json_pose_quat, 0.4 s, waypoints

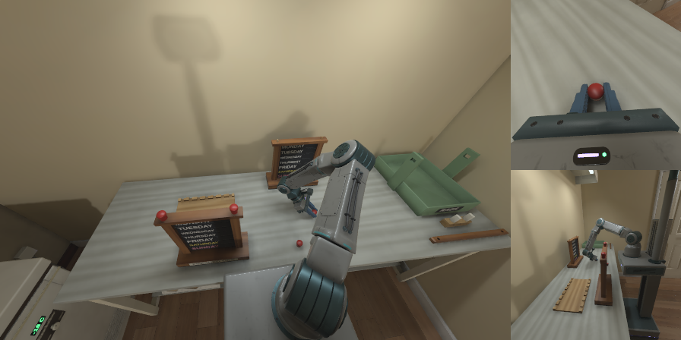R 426 -229 20, -39 -66 -64, -86 51 0, 26. Base. Camera 4 139 799, 70 -10 -71, -14 -99 0
{"arm": {"position": [0.426, -0.229, 0.020], "rotation": [0.366, 0.448, -0.788, 0.211], "gripper": 0.026}, "base": [0.000, 0.000, 0.000]}

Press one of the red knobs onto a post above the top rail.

{"arm": {"position": [0.433, -0.233, 0.068], "rotation": [0.359, 0.464, -0.780, 0.218], "gripper": 0.016}}
